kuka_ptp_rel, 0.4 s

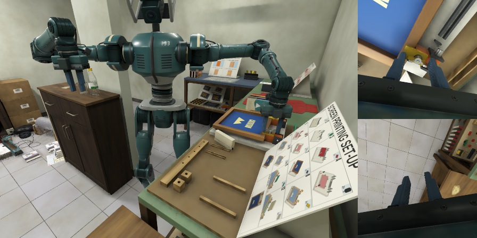R joints 94 63 -74 122 -79 105 -120, 367 -254 293, 1 0 -100, -1 100 0, 29. L joints 74 104 -97 104 88 -67 -12, 274 554 90, 0 0 -100, 21 98 0, 45. Torso joints 478. Base. Camera 967 202 450, -90 -9 -42, -9 100 -1

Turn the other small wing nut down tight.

R: PTP_REL {A1 0.14, A2 -0.06, A3 0.08, A4 -0.11, A5 0.15, A6 0.15, A7 0.00}
L: PTP_REL {A1 -1.38, A2 0.13, A3 1.22, A4 -0.01, A5 0.39, A6 0.20, A7 51.50}
L: GRIP(5.1)
SET_torso({t1 -1.3})
